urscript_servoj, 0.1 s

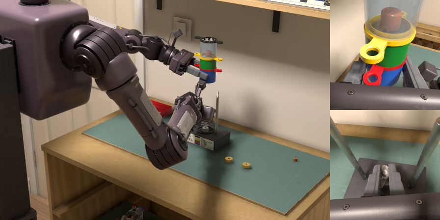R joints 20 25 -37 87 -8 -36 -142, 653 -104 100, 78 24 -58, 29 -96 0, 11. L joints 85 24 -111 73 5 18 -94, 657 -100 269, 34 -89 -31, -93 -36 0, 54. Torso joints 865. Base. Camera -756 -1175 910, 68 61 -40, 67 -74 0
servoj([0.3417, 0.4299, -0.6420, 1.5183, -0.1390, -0.6288, -2.4788]) # right
rq_move(229) # right
servoj([1.4776, 0.4103, -1.9299, 1.2756, 0.0827, 0.3088, -1.6442]) # left
rq_move(129) # left
set_torso([0.865])
set_base([0.000, 0.000, 0.0000])

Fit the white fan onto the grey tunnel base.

servoj([0.3437, 0.4268, -0.6433, 1.5082, -0.1473, -0.6323, -2.4750]) # right
rq_move(255) # right
servoj([1.4779, 0.4112, -1.9297, 1.2772, 0.0832, 0.3081, -1.6444]) # left
rq_move(152) # left
